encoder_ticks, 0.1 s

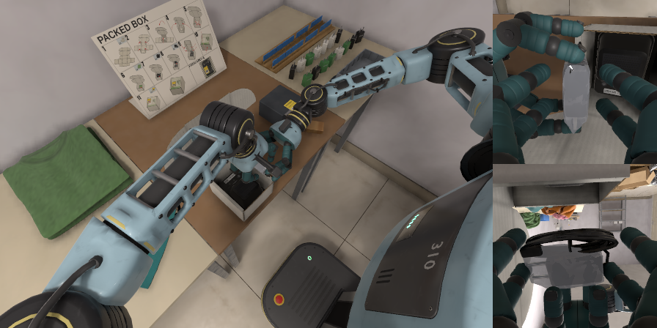R joints 73 60 -99 109 -24 34 -4, 423 -45 150, 2 94 -34, -100 3 3, 82, tips 18 -51 132, 19 48 132, -19 35 131, -19 -51 131. L joints 98 26 -99 104 -79 64 164, 424 -30 174, -1 -34 -94, 2 94 -34, 42, tips 19 29 131, 19 -29 131, -19 -29 131, -19 29 131. Torso joints 697. Base. Camera 242 188 654, 36 -36 -86, -73 -68 -2
2881,2734,919,3290,1779,2439,2005,82,18,-51,132,19,48,132,-19,35,131,-19,-51,131,3158,2348,925,3231,1146,2776,3914,42,19,29,131,19,-29,131,-19,-29,131,-19,29,131,697,0,0,2048

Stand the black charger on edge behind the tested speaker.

2881,2734,919,3290,1779,2439,2005,67,17,-38,133,21,24,131,-17,9,125,-17,-22,130,3158,2348,925,3231,1146,2776,3914,32,19,24,131,19,-24,131,-19,-24,131,-19,23,131,697,0,0,2048
